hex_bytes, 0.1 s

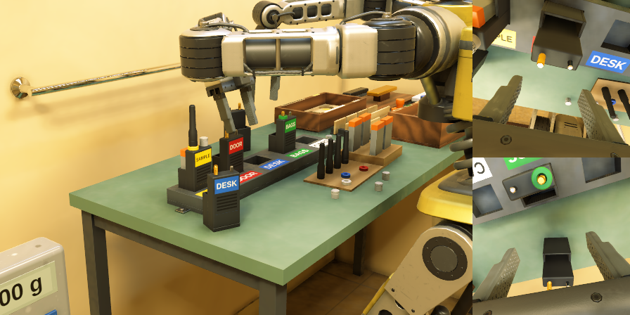R 65 317 1476, -5 100 7, -67 2 -74, 82. L 11 323 1249, 27 94 -21, 62 0 79, 70. Base. Camera 1276, 0 31 95, 100 0 0

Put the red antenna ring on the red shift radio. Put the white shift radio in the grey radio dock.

6D17F982A8137AB8933587538CD86F8048517F6B44800800800
